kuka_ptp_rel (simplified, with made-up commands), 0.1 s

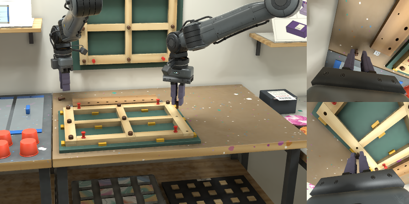R joints -23 17 -52 97 25 -68 60, 127 -68 84, 1 -1 -100, 50 87 0, 13. L joints 10 -3 13 59 12 -68 80, 439 306 56, -1 -1 -100, -97 -23 1, 23. Torso joints 786. Base. Camera -1323 326 608, 92 -20 -33, -20 -98 2

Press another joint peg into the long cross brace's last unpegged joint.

R: PTP_REL {A1 0.05, A2 -0.02, A3 0.02, A4 -0.01, A5 -0.03, A6 -0.02, A7 0.00}
R: GRIP(0.4)
L: PTP_REL {A1 0.07, A2 0.02, A3 -0.01, A4 -0.05, A5 -0.01, A6 0.00, A7 0.02}
